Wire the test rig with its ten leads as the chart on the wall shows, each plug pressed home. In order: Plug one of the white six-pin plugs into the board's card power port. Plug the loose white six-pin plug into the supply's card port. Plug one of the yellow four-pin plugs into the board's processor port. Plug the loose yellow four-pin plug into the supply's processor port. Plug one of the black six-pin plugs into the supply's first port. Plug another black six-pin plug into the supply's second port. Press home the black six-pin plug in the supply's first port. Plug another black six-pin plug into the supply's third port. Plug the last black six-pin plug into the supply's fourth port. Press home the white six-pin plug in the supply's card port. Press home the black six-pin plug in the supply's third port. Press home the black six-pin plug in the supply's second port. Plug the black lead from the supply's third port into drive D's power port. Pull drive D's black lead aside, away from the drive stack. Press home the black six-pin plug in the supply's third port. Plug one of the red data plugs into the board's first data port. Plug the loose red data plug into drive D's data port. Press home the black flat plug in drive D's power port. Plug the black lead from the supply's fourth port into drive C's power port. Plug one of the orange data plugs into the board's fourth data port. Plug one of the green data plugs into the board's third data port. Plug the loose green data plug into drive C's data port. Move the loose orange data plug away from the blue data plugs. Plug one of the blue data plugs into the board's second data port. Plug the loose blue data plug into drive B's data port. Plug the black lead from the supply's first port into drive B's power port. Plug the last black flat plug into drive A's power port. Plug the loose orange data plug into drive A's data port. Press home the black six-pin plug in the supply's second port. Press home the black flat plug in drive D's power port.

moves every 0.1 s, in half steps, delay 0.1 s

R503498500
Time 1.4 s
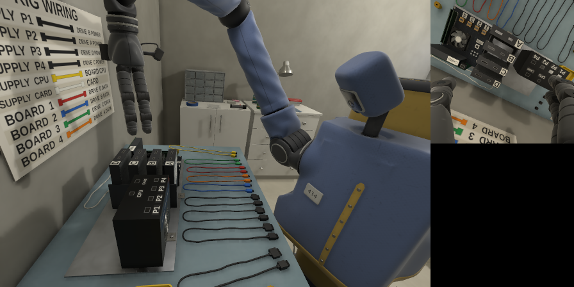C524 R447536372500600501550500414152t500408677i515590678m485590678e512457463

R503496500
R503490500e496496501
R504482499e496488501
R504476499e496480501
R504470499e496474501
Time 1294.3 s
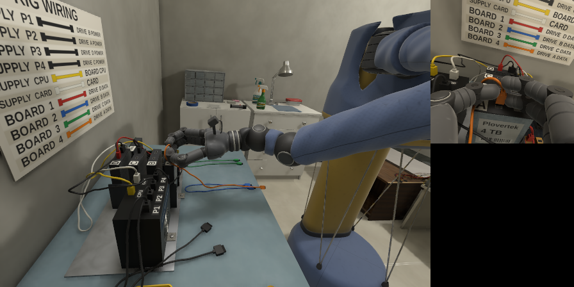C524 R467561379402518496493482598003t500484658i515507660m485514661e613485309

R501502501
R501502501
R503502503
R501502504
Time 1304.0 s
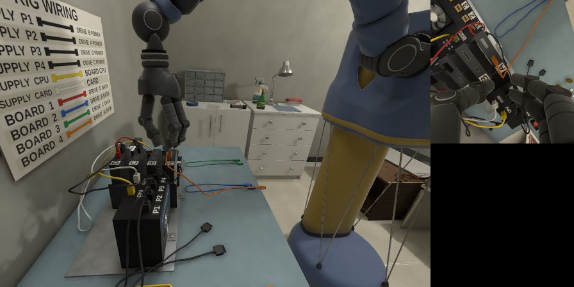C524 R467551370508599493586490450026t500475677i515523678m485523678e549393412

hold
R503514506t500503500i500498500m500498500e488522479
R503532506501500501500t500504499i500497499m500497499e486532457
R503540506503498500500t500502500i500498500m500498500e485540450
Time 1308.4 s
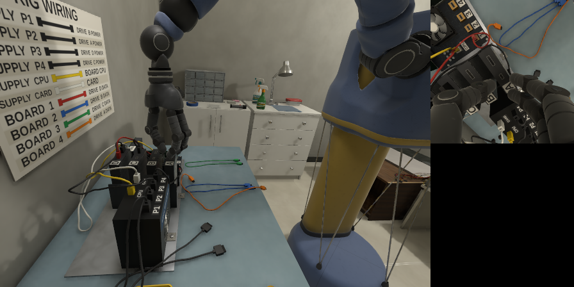C524 R467560378508600495586490450021t500478677i515521678m485521679e551399395

hold
hold
R510472504501496501500
R520450509501488501500e524484479
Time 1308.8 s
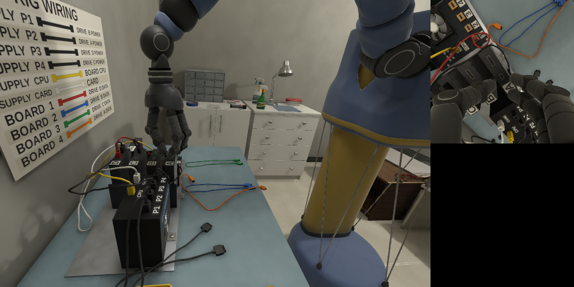C524 R468560378508600495586491450021t500478677i515521678m485521679e551399395

R530454513500478503500e527494456
R532478519500468500500e520508452
R529496519500464500500e510514462
R525500520500464500500e507512468
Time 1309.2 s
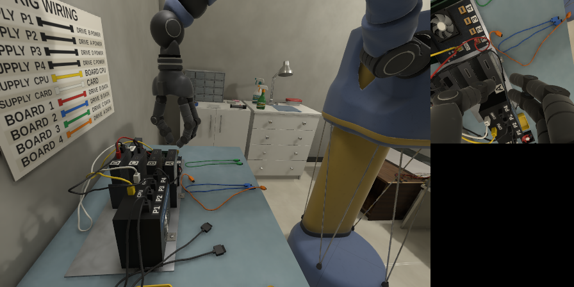C524 R474552381507600497594492468021t500478677i515521678m485521679e559395387

R529500522501464501500e509512469
R531498520501464501500
R532498519500464503500
R531498520500462503500
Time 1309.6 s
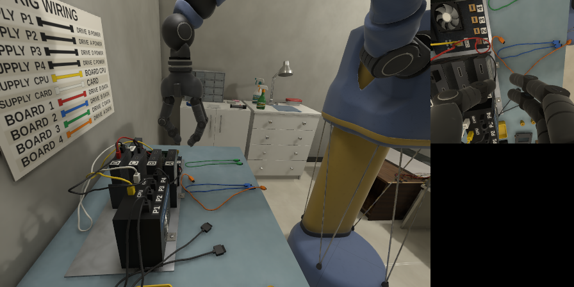C524 R479553385506600499600493494021t500478677i515521678m485521679e564395380

R531498520500462500500
R529500522500464500500
R528500520500464500500
R531498520500464503500
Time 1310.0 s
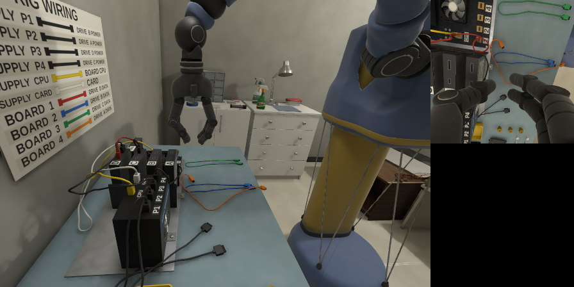C524 R485554389505600501597495522021t500478677i515521678m485521679e569396373

R532498519500464503500
R529500519500466500500
R517498512500480500500
R506498506500494500500
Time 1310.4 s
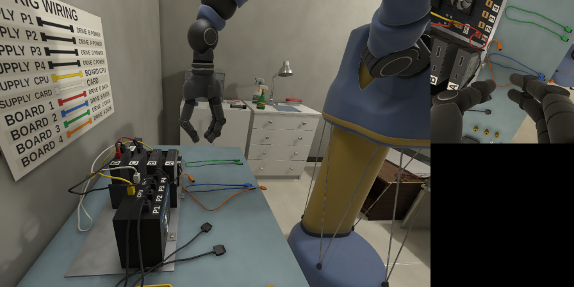C524 R491554392504600502589496546021t500478677i515521678m485521679e574398365

hold
hold
R503496503t500499500m500501500
Rt500490504i500510503m500510503
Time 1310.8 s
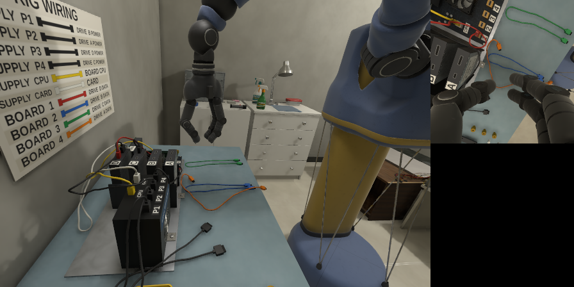C524 R491554392504600502588496547021t500478677i515521678m485521679e574398365

Rt500470507i500530506m500532506
Rt500446503i500548505m500553503
Rt500444496i500549499m500553497
Rt500462493i500536494
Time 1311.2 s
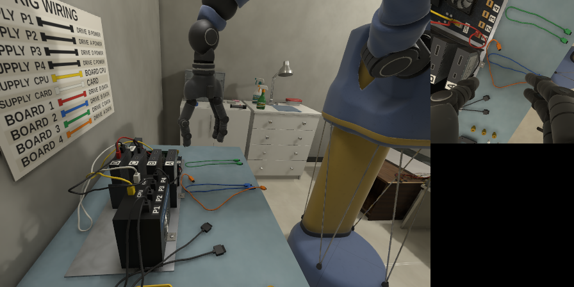C524 R491554392504600502588495547103t500436684i515559685m485562685e574398365

Ri500523493m500520494
Rt500494497
Rt500497499
R501498504500498500500t500503500i500497500m500496500e486506505
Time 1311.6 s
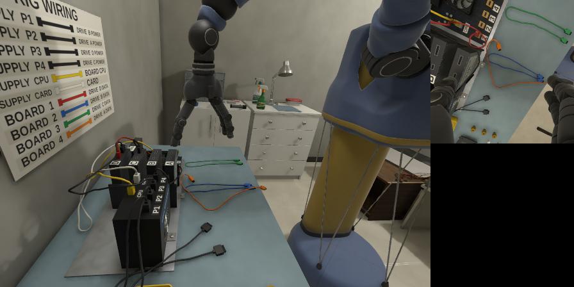C524 R491554392504600502588495547152t500409677i515589678m485589678e574398365

R498512513501486499500t500512500i500488500m500488500e476522501
R495528521503472497500i500488500m500488500
R494538525503466494500t500510499i500490499m500489499
R494538525503466494500t500507500i500489500m500489500
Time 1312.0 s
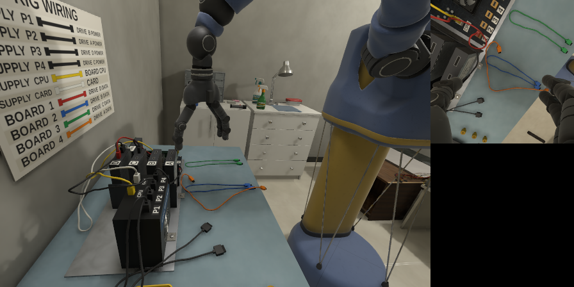C524 R491558395505600504581493559135t500420677i515577678m485577678e572401364

R495536527504468496500t500506500i500489500m500488500
R495534527506468497500t500506500i500488500m500488500
R497536525506468497500t500507500i500489500m500488500
R495536524504466496500t500508500i500488500m500488500
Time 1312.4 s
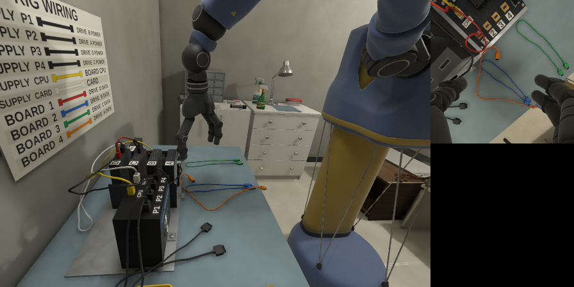C524 R489567400508599510564488576112t500429677i515563678m485563678e567411359

R495536524504466496500t500508500i500489500m500490500e475554483
R495536527506468497500t500509500i500495500m500495500e479554481
R495536527506468500500t500509500i500496500m500497500e483556477
R495536524506466500500t500510500e486556477
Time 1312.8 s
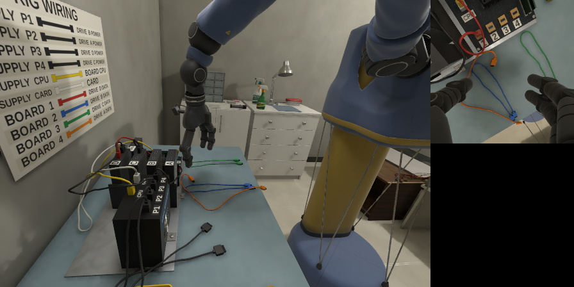C524 R488576406508599515542483589091t500439677i515553678m485552678e563422354

R495536524507466499500t500499500m500498500e488560476
R495536527507468499500t500504500i500493500m500493500
R497536525506468500500i500499500m500499500
R497532523506468500500t500507500i500496500m500496500
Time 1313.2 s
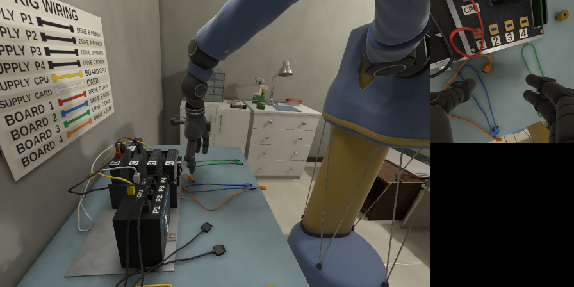C524 R486585411504598522518478596081t500444677i515548678m485548678e562433348

R498518516503480500500t500502500i500503500m500503500
hold
hold
hold
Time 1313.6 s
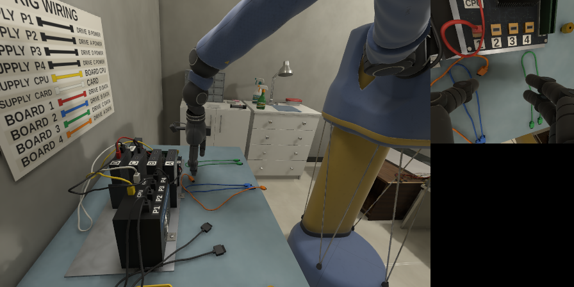C524 R485588413502597524506476597079t500448677i515550678m485550678e562440345

hold
R501498501
R501500501
hold
R501498501
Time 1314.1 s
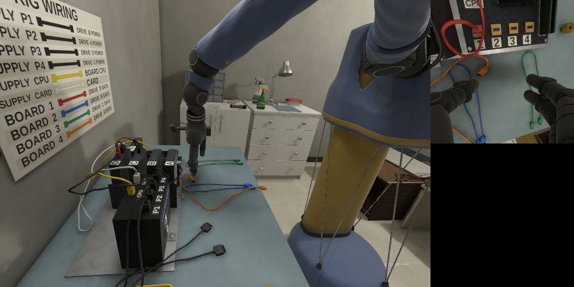C524 R485589413502597524507476597080t500448677i515550678m485550678e562440345

R501496501
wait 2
R480516503
R462534504
R467538507
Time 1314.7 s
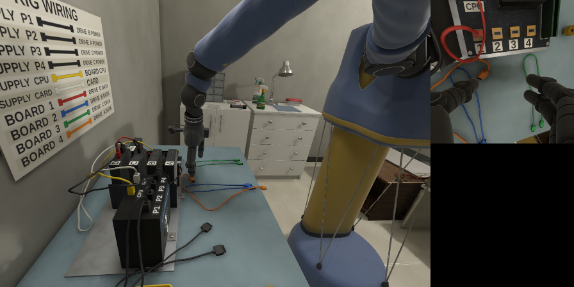C524 R483591413502597524507476597080t500448677i515550678m485550678e561442346

R487528504
R503516506500500503500
R511508511
R517504517
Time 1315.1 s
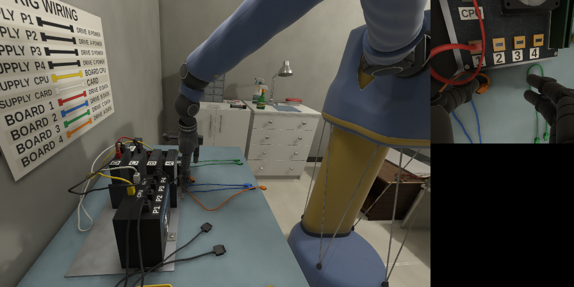C524 R479597414501597524507476597080t500448677i515550678m485550678e556447348

R518502524
R518498527
R521498527
R521496527
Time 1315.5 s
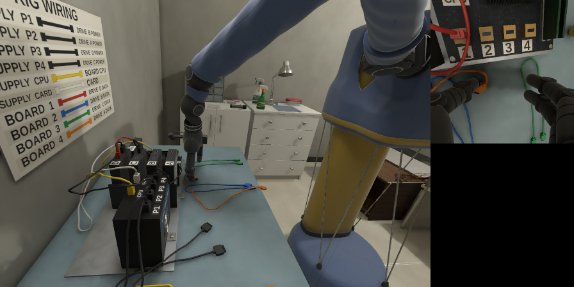C524 R483598419501597524507476597080t500448677i515550678m485550678e556448347

R519496526e490502510
R521498527
R519496526
R515488521
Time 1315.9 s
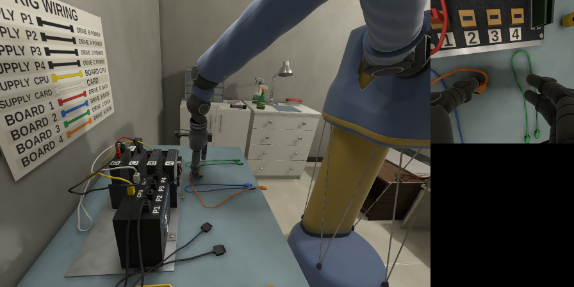C524 R487598424501597524507476597080t500448677i515550678m485550678e556447348

R511476514
R507446507
R503422503
R501442501
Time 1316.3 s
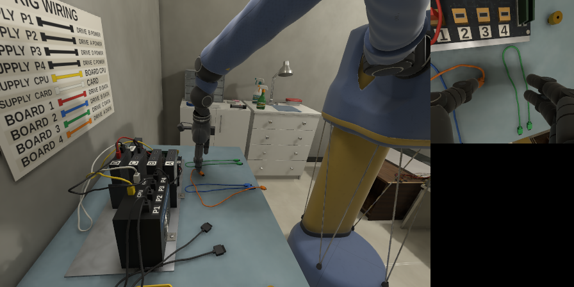C524 R489590426501597524507476597080t500448677i515550678m485550678e558444347

R501478501
hold
hold
R501506496496514504500t500504499i500496499m500496499
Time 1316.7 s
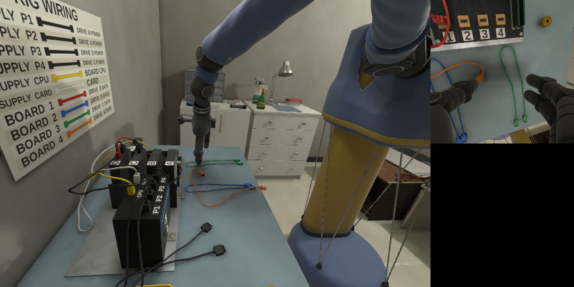C524 R489586426501597524507476597080t500448677i515550678m485550678e560441347

R503514489490528510500t500510491i500488488m500488488
R502518487489532514500t500512487i500488487m500488487
R500516489491532514500t500513484i500488485m500488485e484488521
R502516487491532514500t500510490i500489492m500489492e486488520
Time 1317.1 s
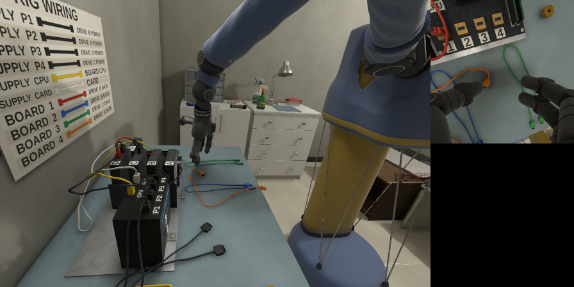C524 R488589424498598518527483595056t500459667i515538667m485537666e558438350

R502518484490532515500i500490496m500490496
R502518484493532515500t500503498
R502516487494534517500t500503499i500494499m500494499
R503516486494534517500t500504500
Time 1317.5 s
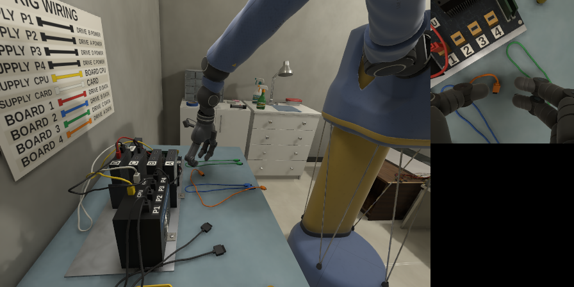C524 R488594420491599514551493586036t500468658i515527661m485527660e557435352

R503516486496530516500t500506501
R503508492498518510500t500503500m500500499
R501500499t500505498i500497499m500497499
Rt500500499i500499500m500499500
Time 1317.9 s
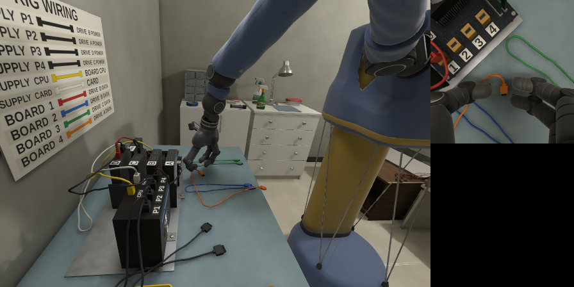C524 R488597418485598514566500575028t500473659i515524660m485524659e558435351

Rt500503499i500496499m500496500
R503500503499498501500t500500501i500501500m500501501
R501516507493492501500
R500530511490486501500i500502501
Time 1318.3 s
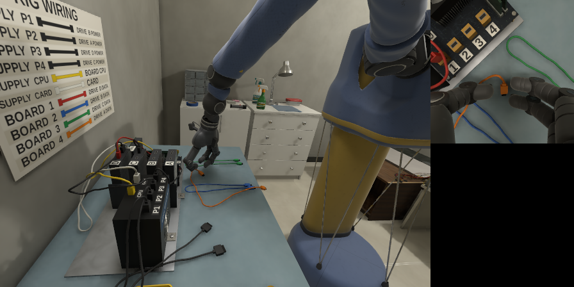C524 R488597418484598513565501576024t500475658i515522659m485522660e558435351

R500532511492488500500e460522531
R501524507494492500500
R503514503
R504508501
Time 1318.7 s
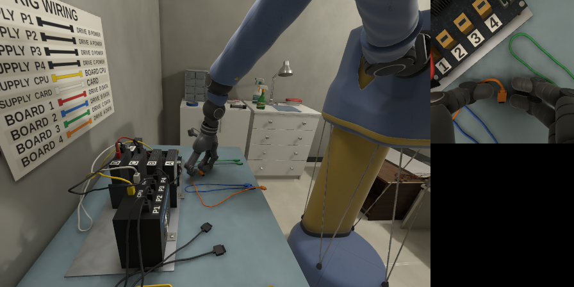C524 R488604419483598506559505581025t500475659i515523660m485523660e552438356

R503502500
hold
R500498503
hold
hold
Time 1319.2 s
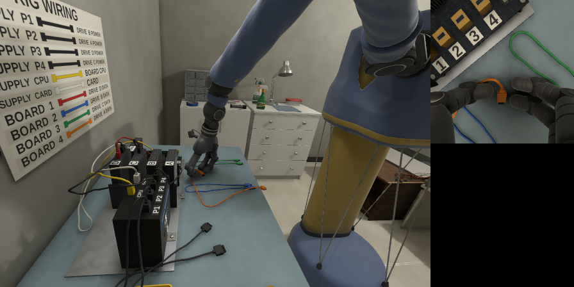C524 R488605419483598506559505581025t500475659i515523660m485523660e551439357

hold
R500498503
R500500503m500501501
R500502503
R500502503
R500502503m500502501
Rm500502502
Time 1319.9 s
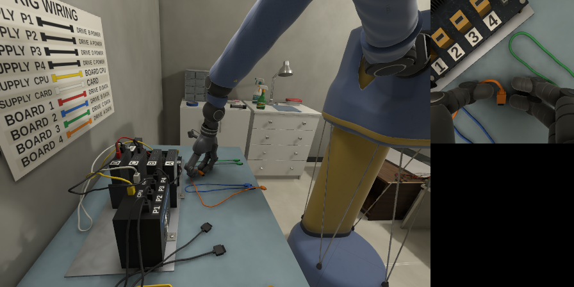C524 R488605419483598506559505581025t500475658i515523660m485522659e550440357

hold
Rm500503503
Rt500504500i500496500m500498502
Rt500505500i500495500m500497502
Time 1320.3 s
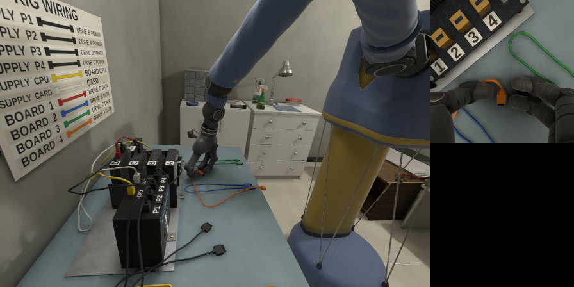C524 R488606419484598506559505581025t500475658i515523660m485522659e550440357

Rt500505500i500495500m500496501
Rt500504500i500495500m500496501
Ri500495500m500496501
Rt500503500i500495500
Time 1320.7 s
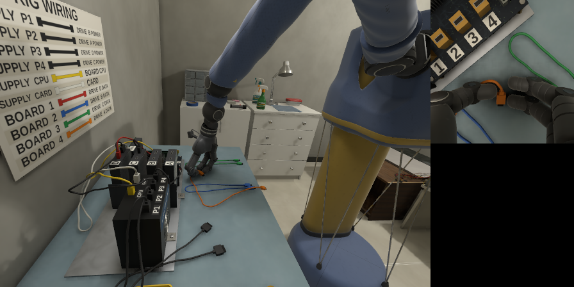C524 R487606419484598506559505581014t500481659i515517660m485518659e550440357

Rt500503500i500495500m500497501
Rt500504500i500495500m500496501
Rt500499500i500495500m500501501
Ri500495500
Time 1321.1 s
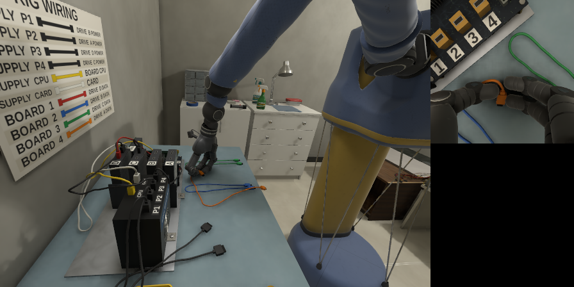C524 R487606419484598506559505581007t500484659i515511660m485516659e550440357

Rt500500499i500500499m500501501
Rt500505498i500499498m500498500
Rt500508496i500497497m500495499
Rt500509496i500495497m500493498
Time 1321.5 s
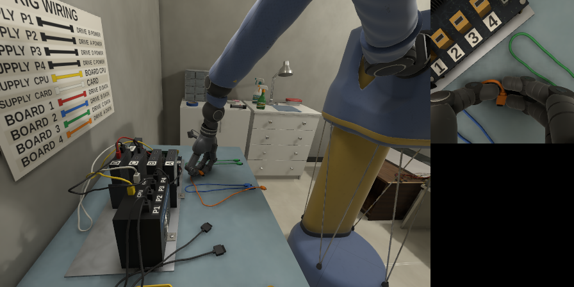C524 R487606419484598506559505581005t500485658i515508659m485516659e550440357

hold
Ri500495498
hold
Rm500493498
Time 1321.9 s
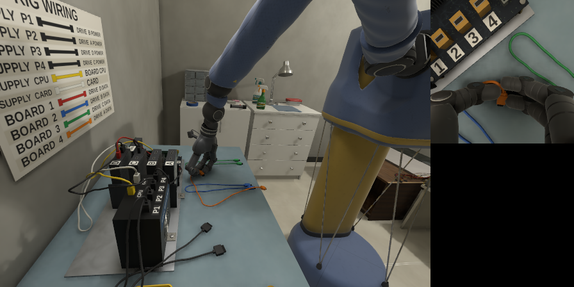C524 R487606419484598506559505581002t500487658i515506658m485516659e550440357

Rt500507496
hold
R501494501
R501488501
R501480501
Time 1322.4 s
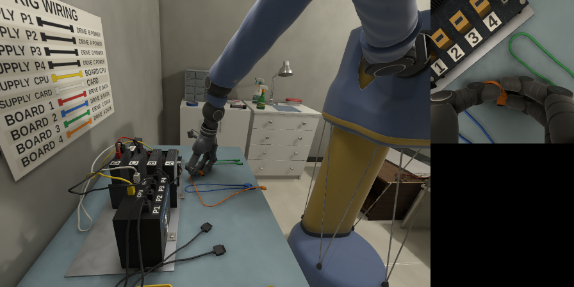C524 R487605419483598506559505581002t500487658i515506658m485516659e550440357

R500470503
R499462504
R497462506
R498474507
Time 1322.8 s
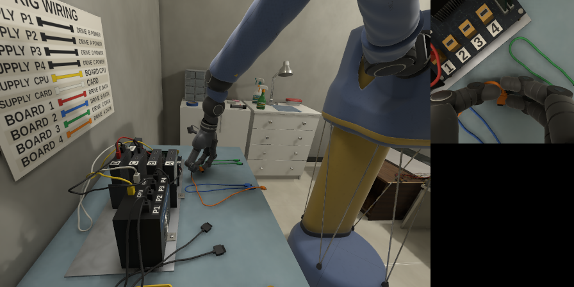C524 R487600419483598506559505581002t500487658i515506658m485516659e553437356

hold
hold
hold
R517472489508492511500
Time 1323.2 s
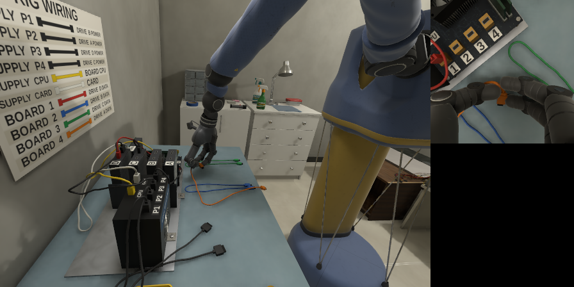C524 R486597420483598506559505581002t500487658i515506658m485516659e553435356

R534448475517484520500e587488420
R544436465521480524500e609490408
R544440468521480524500e611502411
R537446469519480526500e613512415
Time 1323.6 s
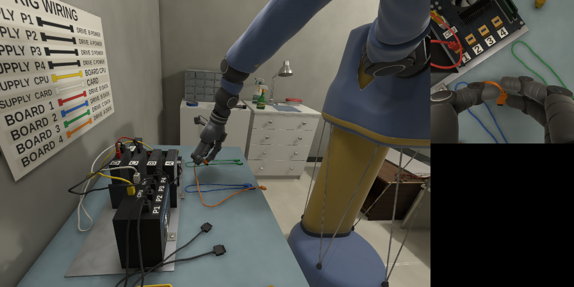C524 R492589415471595513550503587001t500487658i515506658m485516659e569432343

R531448472519480526500e614520422
R526450469517480526500
R519452465515480527500
R512456461514480528500
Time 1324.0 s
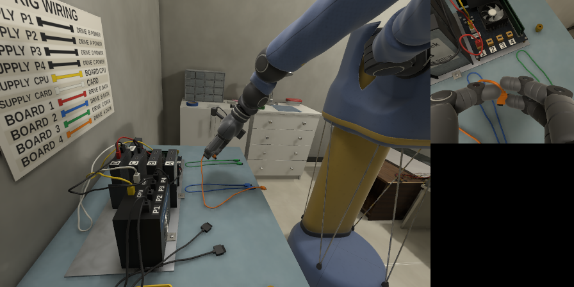C524 R498577409451585519536499593001t500487658i515506658m485516659e594434326

R503460458514480528500
R493464456512480530500
R486468455512480530500e591584453
R477470453511480531500
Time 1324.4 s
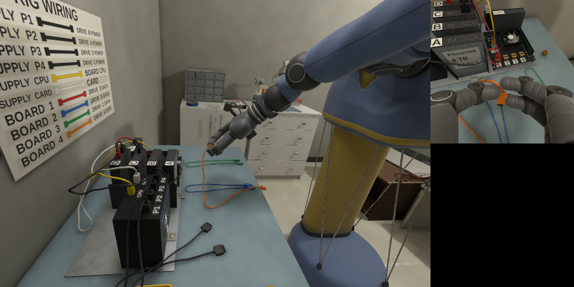C524 R498569399432571518522496598001t500487658i515506658m485516659e617445314

R471472450508480531500
R467474449508480531500
R465476447507480533500e561626477
R464478449505480531500
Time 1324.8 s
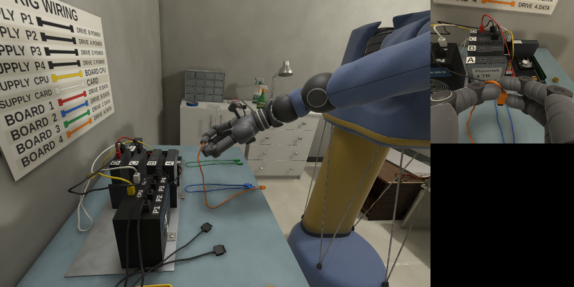C524 R491562388416553511508492599001t500487658i515506658m485516659e634465306

R462478450504480533500
R452482460502482531500
R445486472501484527500e493624507
R441494496501488518500e465588509
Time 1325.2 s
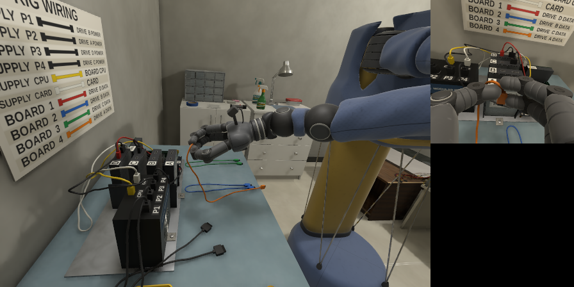C524 R482558376406533500496488599001t500487657i515506658m485516659e642491304

R445500515
R449504525
R454502525
R473500515
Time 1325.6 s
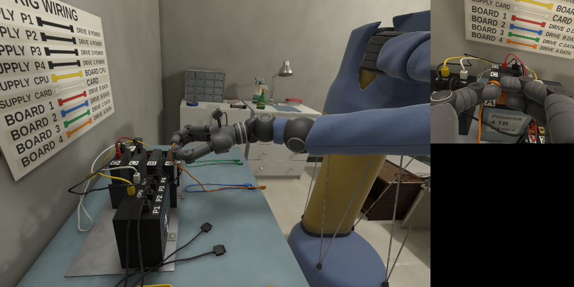C524 R470559377404526495492487599001t500487657i515506658m485516659e633504306

hold
R503496503
hold
hold
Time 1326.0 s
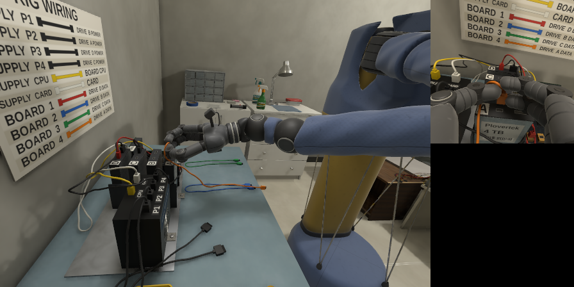C524 R466559379404526495492487599001t500487657i515506658m485516659e629506307

hold
hold
R501496504
hold
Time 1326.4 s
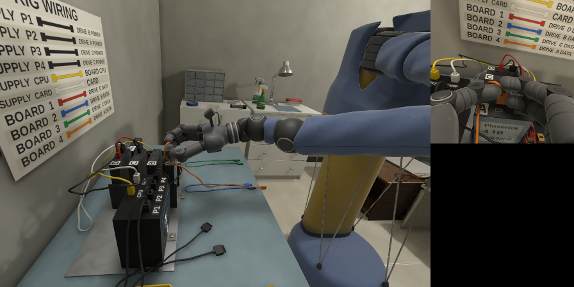C524 R466559379404526495492487599001t500487657i515506658m485516659e629506307

hold
hold
R504504501501500501500
R506510500503500500500e497510503
hold
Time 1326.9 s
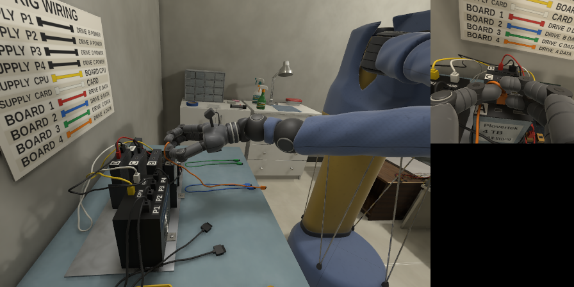C524 R466560379403526495492487599001t500487657i515506658m485516659e629507307

R501500501
R503498503
hold
hold
